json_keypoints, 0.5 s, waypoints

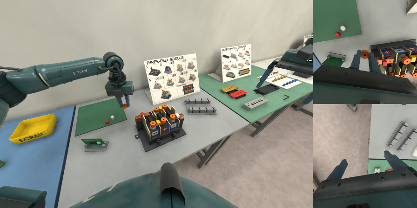R 451 -387 297, -1 -1 -100, 71 70 -1, 110. L 487 205 153, 0 -1 -100, 14 -99 0, 23. Base. Camera 113 8 499, 75 8 -66, 10 -99 0
{"right": {"points": [451.7, -386.4, 417.3, 404.5, -432.7, 297.9, 497.4, -341.7, 296.7]}, "left": {"points": [487.6, 206.1, 273.1, 490.4, 184.0, 153.2, 484.3, 226.9, 153.0]}, "base": [0.0, 0.0, 0.000]}

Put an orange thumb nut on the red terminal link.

{"right": {"points": [451.8, -385.8, 416.8, 405.0, -432.4, 297.3, 497.1, -340.6, 296.2]}, "left": {"points": [479.4, 99.9, 275.7, 485.3, 90.7, 155.7, 472.9, 106.4, 155.6]}, "base": [-0.1, 0.0, 0.000]}
